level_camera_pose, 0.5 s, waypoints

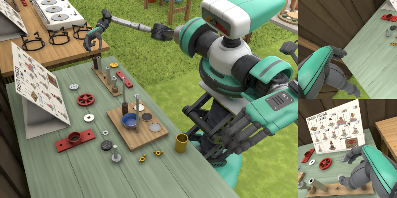R -286 669 1164, 23 58 -78, -96 0 -28, 42, tips 15 19 124, 24 75 125, 7 76 125, -10 40 66, -21 39 60. L 239 406 334, 0 100 0, 97 0 23, 96, tips 15 12 123, 21 -106 124, 4 -106 125, -13 -107 122, -28 -104 102. Base. Camera 1592, 2 67 74, 100 -3 0
R428667541523558422404500472042t500500500i500500500m500500500r500500500l500500500 L560602334500600500597500523096t500500500i500500500m500500500r500500500l500500500 B500500500

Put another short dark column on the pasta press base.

R425679547523558422404500472042l501500499
